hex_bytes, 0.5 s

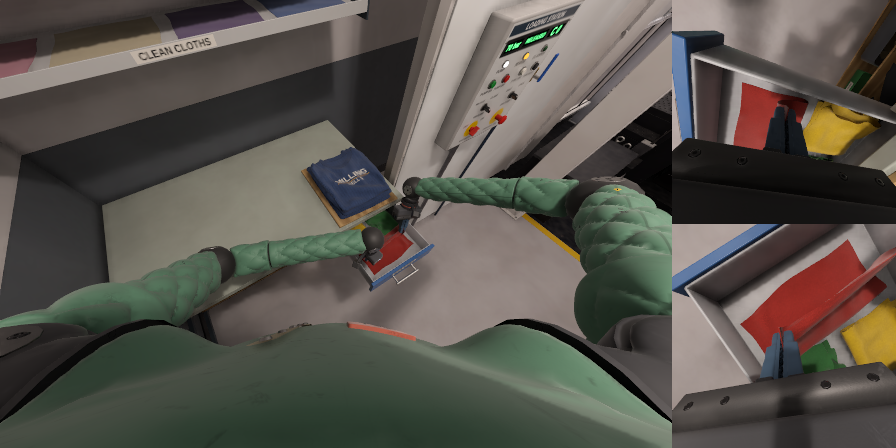R 298 884 510, -7 91 -41, -97 -16 -19, 2. L 128 892 380, 4 99 11, -63 -6 77, 2. Base. Head 0 58. Camera 1664, 0 85 52, 100 0 0

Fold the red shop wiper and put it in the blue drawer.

8617808ED9BD73B4F2F907FC7048C08298267B5F90800800800800800
